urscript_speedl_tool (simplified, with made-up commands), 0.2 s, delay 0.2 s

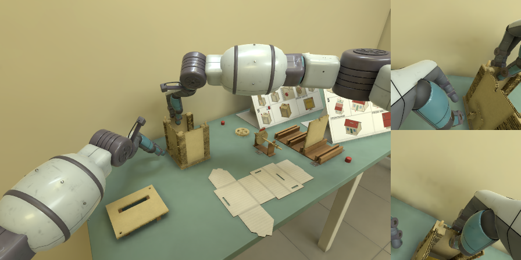R -96 385 752, -6 100 5, -43 -7 90, 1, tips 21 47 153, 29 67 155, 6 69 155. L -165 457 651, 59 70 40, 60 -5 -80, 9, tips 21 -37 153, 23 -80 155, 9 -54 93. Base. Camera 517, -3 51 86, 100 6 0

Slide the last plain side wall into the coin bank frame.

right: speedl(in_tool([0.000, 0.000, 0.000, 0.00, 0.00, 0.00]), a=5)
right: rq_move(243)
right: set_thumb([0.002, -0.007, 0.001])
right: set_index([0.000, 0.006, 0.002])
right: set_middle([0.000, 0.007, 0.001])
left: speedl(in_tool([0.000, 0.000, 0.000, 0.00, 0.00, 0.00]), a=5)
left: rq_move(234)
left: set_thumb([0.000, 0.000, 0.000])
left: set_index([0.000, 0.000, 0.000])
left: set_middle([0.000, 0.000, 0.000])
set_base([0.000, 0.000, 0.00])
